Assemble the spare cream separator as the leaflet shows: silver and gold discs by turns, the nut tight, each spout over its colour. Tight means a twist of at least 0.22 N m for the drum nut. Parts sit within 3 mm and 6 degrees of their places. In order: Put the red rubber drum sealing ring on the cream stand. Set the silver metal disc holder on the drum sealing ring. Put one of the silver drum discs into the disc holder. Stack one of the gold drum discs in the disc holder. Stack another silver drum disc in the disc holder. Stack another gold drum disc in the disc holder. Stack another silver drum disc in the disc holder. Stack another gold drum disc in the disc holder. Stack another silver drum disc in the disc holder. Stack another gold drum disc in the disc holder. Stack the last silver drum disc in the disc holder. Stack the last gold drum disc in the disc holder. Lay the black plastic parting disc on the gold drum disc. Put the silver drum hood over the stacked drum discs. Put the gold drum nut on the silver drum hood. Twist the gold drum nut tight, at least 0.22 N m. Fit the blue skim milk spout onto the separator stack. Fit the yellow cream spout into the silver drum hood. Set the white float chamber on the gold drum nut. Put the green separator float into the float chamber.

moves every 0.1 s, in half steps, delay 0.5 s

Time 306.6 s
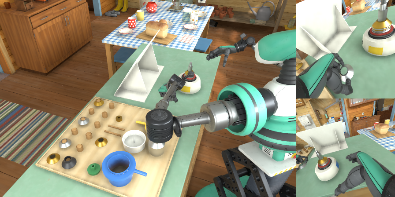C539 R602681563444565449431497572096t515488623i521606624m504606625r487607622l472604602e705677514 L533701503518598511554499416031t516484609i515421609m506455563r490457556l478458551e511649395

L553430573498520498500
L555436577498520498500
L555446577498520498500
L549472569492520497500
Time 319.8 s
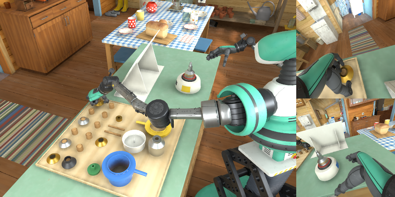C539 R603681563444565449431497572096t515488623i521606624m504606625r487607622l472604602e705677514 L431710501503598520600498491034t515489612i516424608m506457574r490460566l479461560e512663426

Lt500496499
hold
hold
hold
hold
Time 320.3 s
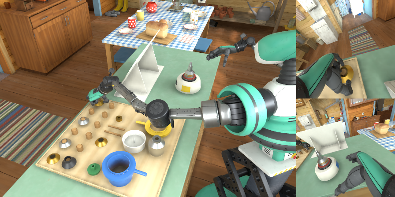C539 R603681563444565449431497572096t515488623i521606624m504606625r487607622l472604602e705677514 L431710501503598521600498491031t516487611i516424607m506456571r490460563l479461557e512663426

hold
L500502498
hold
L498500498
L498498500
L500496500
L500494500t499495498r500500499l500499500
L500494498i500503499
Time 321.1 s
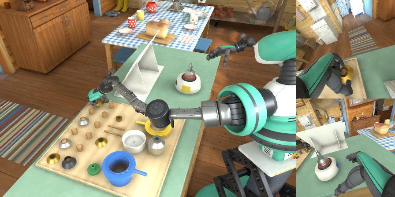C539 R603681563444565449431497572096t515488623i521606624m504606625r487607622l472604602e705677514 L431710501503598521600498491031t516487610i516425607m506456570r490459563l479461556e512663426

L500494500t500495498i501503499
Lt501494498i501504499m500500499l500500499
Lt501493498r500500499
Li500505499m500500498
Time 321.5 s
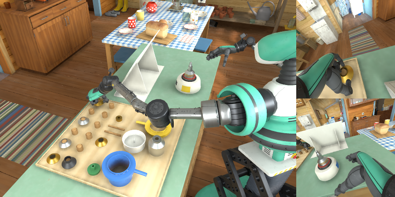C539 R603681563444565449431497572096t515488623i521606624m504606625r487607622l472604602e705677514 L431709501504598520600498491029t516486610i516426607m506456570r490459563l479461556e512663426

Lt500494498i500504499m500500499
Lt500498500i500501500m500500501
Lt499501501i500499500m500500501r500500501
L498502498t499502503i500498500
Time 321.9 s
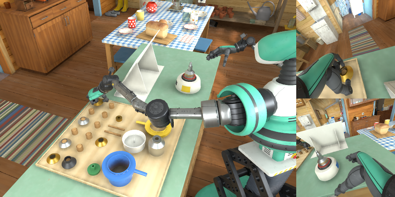C539 R603681563444565449431497572096t515488623i521606624m504606625r487607622l472604602e705677514 L431708501504598520600498491027t516485609i517428607m506456569r490459562l479460556e512663426

Lt498502504i500497500
Lt500503505i500497500
Lt500503504i499494502m500500501l500500501
Li499493505m500500502r500500502l500500502
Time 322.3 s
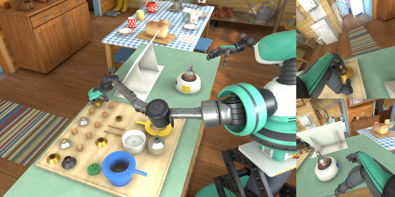C539 R603681563444565449431497572096t515488623i521606624m504606625r487607622l472604602e705677514 L431708501504598520600498491027t516484609i517429607m506457569r490459561l479460555e512663426

Lt500500499m500500503
Lt500499496i499497503m500500503r500500502l500500502
Lm500500503r500500502
Ll500500501
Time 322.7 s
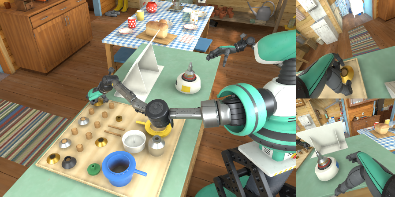C539 R602681563444565449431497572096t515488623i521606624m504606625r487607622l472604602e705677514 L431709501504598520600498491032t515488614i517425607m506456569r490459562l479460555e512663426

hold
Ll501500501
Lr500501501
Ll500501501
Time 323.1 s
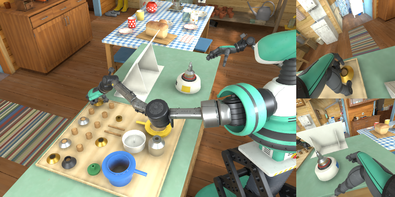C539 R602681563444565449431497572096t515488623i521606624m504606625r487607622l472604602e705677514 L431709501504598520600498491036t515488612i515418612m506457573r490459564l478460558e512663426

Ll500501501
hold
L500502498
L500506498
L500508498
L500508500
L500508500
hold
L502508500m500500501
hold
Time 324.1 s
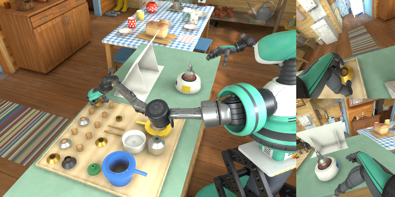C539 R603681563444565449431497572096t515488623i521606624m504606625r487607622l472604602e705677514 L431709501504598520600498491036t515488611i515418612m506457574r490460566l479461560e512663426

Lm500500502
hold
L500508500
Lt499500501m499500502
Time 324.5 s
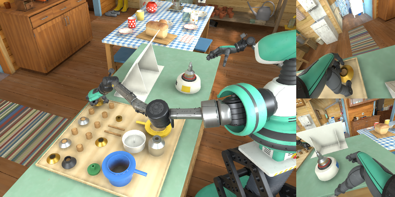C539 R603681563444565449431497572096t515488623i521606624m504606625r487607622l472604602e705677514 L431710501503598521600498491036t515488611i515418612m506457573r490460566l479461560e512663426

hold
hold
Li501505495
Lt500499499m501500501
Li501505496
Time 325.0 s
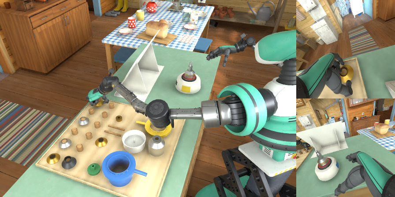C539 R603681563444565449431497572096t515488623i521606624m504606625r487607622l472604602e705677514 L431710501503598520600498491036t515488611i515418612m506456573r490460566l479461560e512663426

Li500504499
Lt500497500i500502500
Lt500494500i500504499m500500499r500499498l500500498
Lt500493499m500500498
Lr500500497l501500498
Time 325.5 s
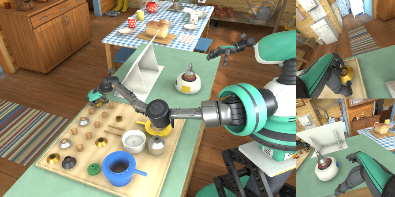C539 R603681563444565449431497572096t515488623i521606624m504606625r487607622l472604602e705677514 L431710501503598520600498491034t515489612i516422608m506457573r490460566l479461560e512663426

Lm500500498r500500498l501499498
hold
Lr500499499
hold
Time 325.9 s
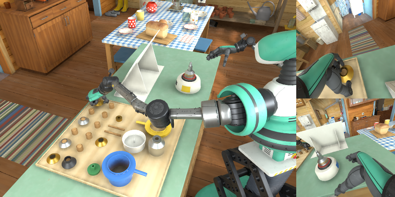C539 R603681563444565449431497572096t515488623i521606624m504606625r487607622l472604602e705677514 L431710501503598520600498491033t515488611i516424607m507456573r490460566l479461559e512663426

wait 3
L500504498
hold
L500502500
L498500500
L498498500
L498496498
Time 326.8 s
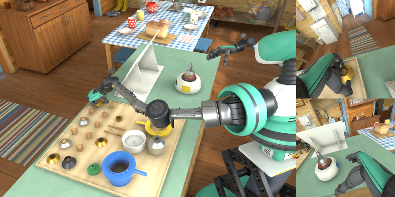C539 R603681563444565449431497572096t515488623i521606624m504606625r487607622l472604602e705677514 L431710501503598521600498491033t515488611i516424607m507456570r491459562l479460556e512663426

L500494498
L500494500t500496499i500503500m500500499
Lt500496498i500503500
Lt501495498r499500499l500500499
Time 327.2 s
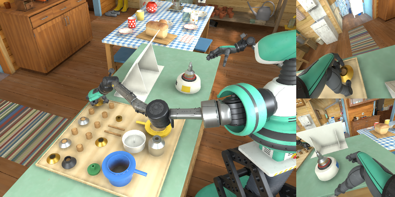C539 R603681563444565449431497572096t515488623i521606624m504606625r487607622l472604602e705677514 L431710501504598520600498491032t515487611i516425607m507456570r491459562l479460556e512663426

Lt501493497i500504499m500500499r499500498
Lt501492497l500500499
L498498498t500494498m500500499
Lt499498500i500501500r500500501
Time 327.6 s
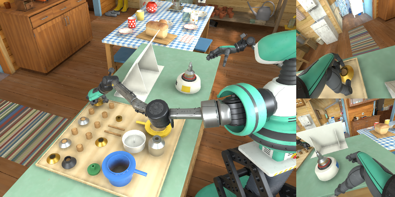C539 R603681563444565449431497572096t515488623i521606624m504606625r487607622l472604602e705677514 L431709501504598520600498491029t515486611i517427607m507456570r491459562l479460556e512663425

Lt499501502i500499500m500500501l500500501
Lt499502502i500498500
Lt498503504i499497500
Lt500503505i500497500
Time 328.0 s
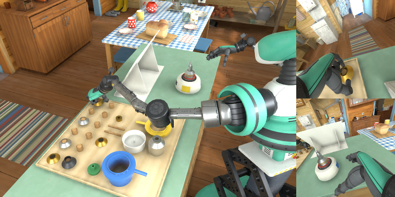C539 R603681563444565449431497572096t515488623i521606624m504606625r487607622l472604602e705677514 L431709501504598520600498491028t516485609i517428607m507456569r490459561l479460555e512663426

Li499493504m500500501r500500501l501500501
Lt501502502i499494506m500500503r500500502
Lt500500498m500500503l500500502
Lt500498496i499498502m500500503r500500502
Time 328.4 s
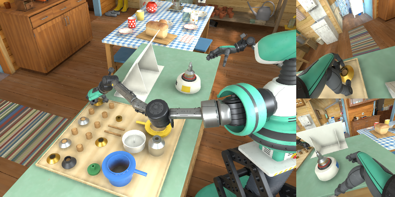C539 R602681563444565449431497572096t515488623i521606624m504606625r487607622l472604602e705677514 L431709500504598520600498492030t515487611i517427607m507456569r490459562l478460556e512663426

Lr500500502
L500500500496500500500t500499498l500500501
L500500500490500501500m500500501
Ll501501501
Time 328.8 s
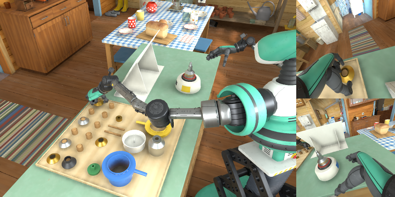C539 R603681563444565449431497572096t515488623i521606624m504606625r487607622l472604602e705677514 L431709501504598520600498491037t515490615i515419612m507456571r490459563l479460557e512663426

L502500502496500500500r500501501
hold
hold
L502500500
L504500500
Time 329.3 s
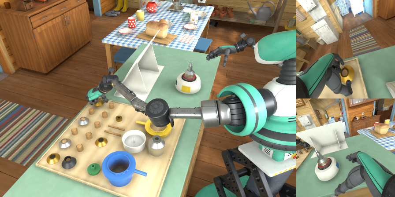C539 R602681563444565449431497572096t515488623i521606624m504606625r487607622l472604602e705677514 L430709500503598517600498491035t515488611i515418613m507456574r490459566l478460559e512662427

L504502500
L502504500
L502506500
L502506500
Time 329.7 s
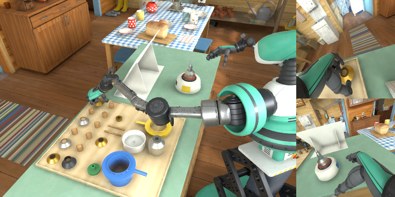C539 R603681563444565449431497572096t515488623i521606624m504606625r487607622l472604602e705677514 L431709501503599516600498492035t515488611i515418613m507456574r490460566l479461560e512662428

L500504500
L500506500
hold
Lm499500501
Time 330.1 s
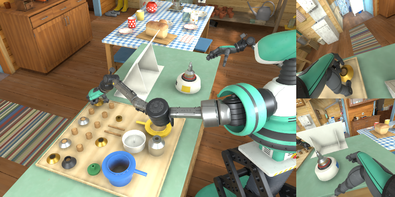C539 R603681563444565449431497572096t515488623i521606624m504606625r487607622l472604602e705677514 L431710501503599516600498492035t515488611i515418613m507456574r490460566l479461560e512663428

hold
hold
Lt501495495i501505495m500500501
hold
Lt500501500i501504496
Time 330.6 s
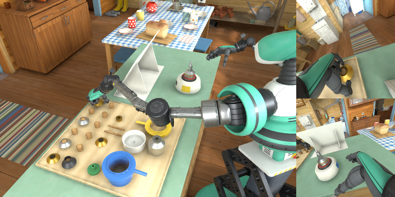C539 R603681563444565449431497572096t515488623i521606624m504606625r487607622l472604602e705677514 L431710501503599516600498492035t515488611i515418613m506456573r490460566l479461560e512663428

Lt499499502i500502501r500500499
Lt499497502i500505501m500500499r500500498l500500498
Lt500495499i500504500m500500498r500500497
Li501504498m500500497l500500498
Lr500499498l500499498
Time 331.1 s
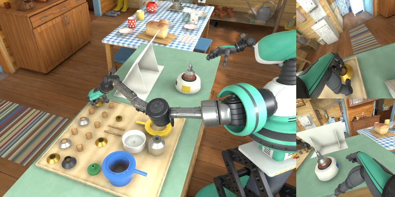C539 R603681563444565449431497572096t515488623i521606624m504606625r487607622l472604602e705677514 L431710501503599516600498492031t516485608i516421609m506456573r490460566l479461560e512663428

Lr500499498
hold
hold
hold
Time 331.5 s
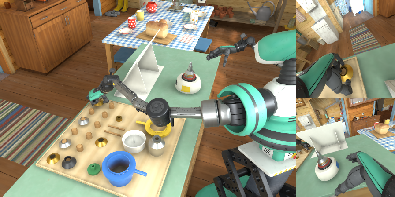C539 R603681563444565449431497572096t515488623i521606624m504606625r487607622l472604602e705677514 L431710501503599516600498492031t515485609i516422609m506456572r490460564l479461558e512663428

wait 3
L500500500
hold
L500498500
L500496500
L498494498
L500492498
L500492500t501496499i500503500
L500494500t501495499i500503500m500500499
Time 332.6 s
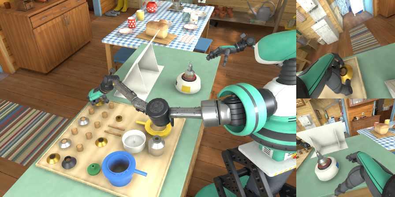C539 R603681563444565449431497572096t515488623i521606624m504606625r487607622l472604602e705677514 L431710501503599516600498492031t515485609i516422608m506456570r490459562l478460556e513663428

Lt501493497i500504499m501500498r500499499l501500499
Lt501492496i500505498r500499498
Lt501491496m500500498l500500498
Lt500493498i500504499l500500499
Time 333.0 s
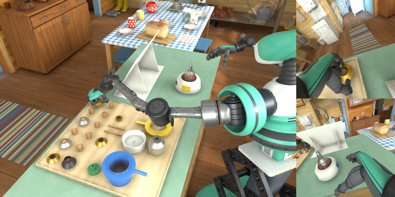C539 R603681563444565449431497572096t515488623i521606624m504606625r487607622l472604602e705677515 L431710501503599516600498491030t515485609i516423608m506456570r490459562l478460556e512663428

Lt500499500i500501500m500500501r500500501l500500501
Lt499506503i499496501
Lt499506504i499495501
Lt499506505i499494503m500500501r500500501l500500501
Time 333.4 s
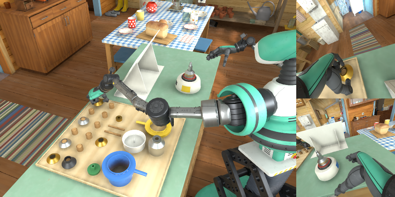C539 R603681563444565449431497572096t515488623i521606624m504606625r487607622l472604602e705677514 L431709501503599516600498492029t516484608i516425608m507456569r490459561l479460555e512663428

Li499495505m500500503r500500502l500500502
Lt499503501m500500504l500501503
Lr500500502
L500500500498500500500m500500502r500500502
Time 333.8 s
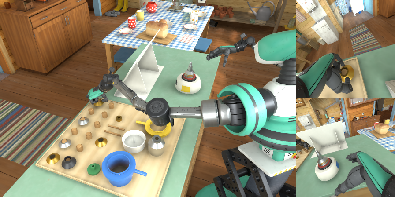C539 R603681563444565449431497572096t515488623i521606624m504606625r487607622l472604602e705677514 L431709501503599516600498492026t516481608i516426608m506456569r490459561l479460555e512662428

L500500500492500497500l501500501
L500498500486502495500m500500501r500501501
L502498502490502495500r500501501
hold
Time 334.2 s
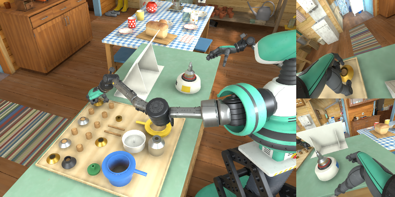C539 R603681563444565449431497572096t515488623i521606624m504606625r487607622l472604602e705677514 L431709501503599516600498492035t515487612i515419612m507456572r490459563l478460558e512663428

hold
hold
L498500496
L496502496
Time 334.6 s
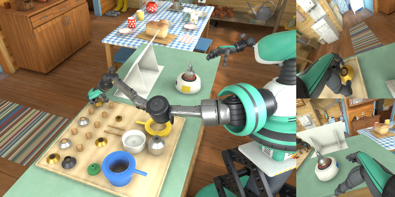C539 R602681563444565449431497572096t515488623i521606624m504606625r487607622l472604602e705677514 L431709500505599511600496491036t515488611i515418613m507456574r490459565l479461559e513662432

L496504496
L500504498
L500506500
L500506500
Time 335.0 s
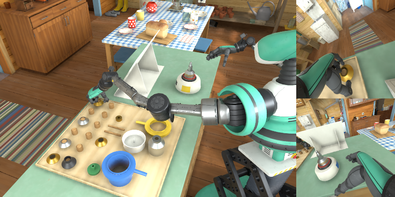C539 R602681563444565449431497572096t515488623i521606624m504606625r487607622l472604602e705677514 L431709501507599509599494491036t515488611i515418613m507456574r490460566l479461559e514661433

L500504500
L500504500
hold
Lm499500501
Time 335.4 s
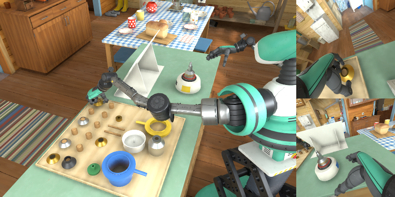C539 R603681563444565449431497572096t515488623i521606624m504606625r487607622l472604602e705677514 L431710500507599509599494491036t515488611i515418613m507456574r490460566l479461559e514661434

hold
Lt501500501m499500502
Lm500500502
hold
Li501502496
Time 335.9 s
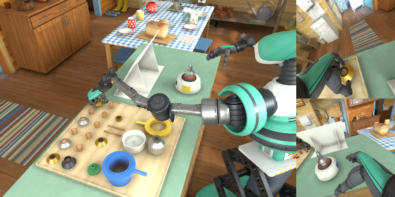C539 R603681563444565449431497572096t515488623i521606624m504606625r487607622l472604602e705677514 L431710500506599509599494491036t515488611i515418613m506456573r490460566l479461559e514661434

Lt500499500i501505495m500500501
hold
Li501504498
Lt500497500i500501500
Lt500494499i500503499m500500499r500500499l500500499
Li500504499m500500498r500500498l500500498
Lt500494497m500500497r500500497
L502504500l500499498
hold
Lm500500499
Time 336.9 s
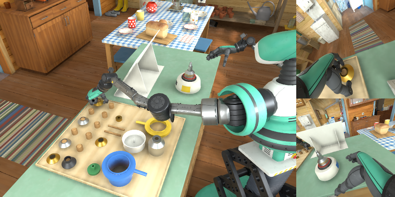C539 R603681563444565449431497572096t515488623i521606624m504606625r487607622l472604602e705677514 L431710500506599509599495491034t515489612i516423608m506457574r490460566l479461559e514661434

L500504500498500500500
hold
hold
hold
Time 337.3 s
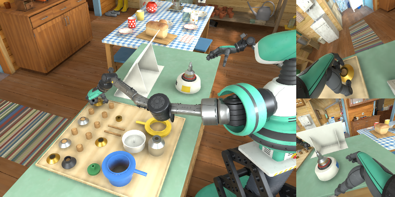C539 R603681563444565449431497572096t515488623i521606624m504606625r487607622l472604602e705677514 L431710500506599509599495491031t515486610i516423608m506457571r490460563l479461557e514661434

L500502500
L500500500
hold
L500498500
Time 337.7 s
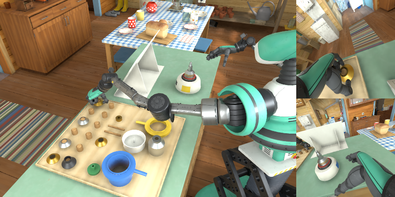C539 R603681563444565449431497572096t515488623i521606624m504606625r487607622l472604602e705677514 L431711500506599508599495491031t515486610i516423608m506457570r490460563l479460557e514661434

hold
L498496500
L498492500
L500490500
hold
Lt501496499i501504498r500499499l500500499
Lt501495499i500504499
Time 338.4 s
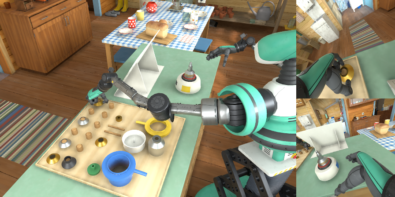C539 R603681563444565449431497572096t515488623i521606624m504606625r487607622l472604602e705677514 L431710500506599508599495491031t515486610i516423608m506457570r490460563l479460557e514661434

Lm500500499
Lt501494498i501504499r500500499
Lt501492498
Li501505499m500500499
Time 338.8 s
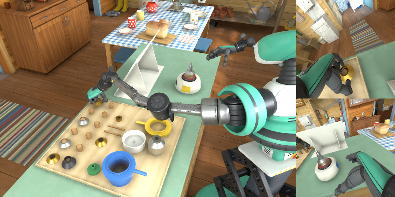C539 R603681563444565449431497572096t515488623i521606624m504606625r487607622l472604602e705677514 L430709500506599508599495491030t515485610i516425607m506457570r490460563l479460557e514661434

Lt500490498i500506499l500500499
Lt500490497
Lt501489497i501506498m500500499r499500499
Lt501488497i501507498
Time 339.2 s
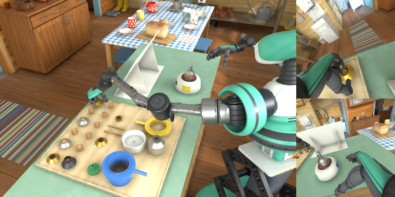C539 R603681563444565449431497572096t515488623i521606624m504606625r487607622l472604602e705677514 L431709500506599508599495491029t516486609i517426606m506457569r490459561l478460556e514661434

hold
Lt500487496i501507498m500499499r500499499l501500499
Lt500490498i501505499
Lt500497500i500502500m501500500r500500499l500499500
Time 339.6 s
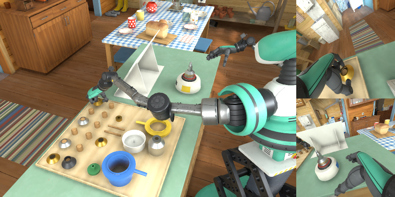C539 R603681563444565449431497572096t515488623i521606624m504606625r487607622l472604602e705677514 L431709500506599508599495491028t516485609i517427606m506457569r490459561l478460555e514661434

Lt500501500i500499500m500501501r500501501l500500501
Lt500502502i500498500
Lt500502503i500497500
Lt499502504i499497500
